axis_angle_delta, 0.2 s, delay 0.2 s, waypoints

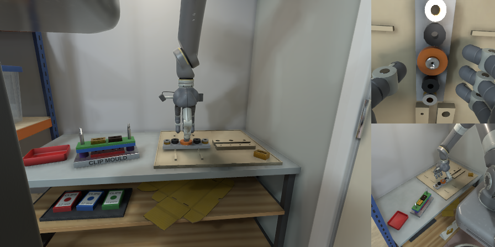R 572 -255 80, 2 -1 -100, 100 -7 2, 71, tips 0 -48 175, 30 46 178, 0 46 178, -30 46 178. Camera -124 -149 292, 96 -14 -25, -15 -99 1

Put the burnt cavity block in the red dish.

position: 0.0 0.0 2.4; rotation: 0.53 0.78 -0.33 0.3; gripper: 7.2; thumb: 0.0 -0.1 0.0; index: 0.0 0.0 0.0; middle: 0.0 0.0 0.0; ring: 0.0 0.0 0.0
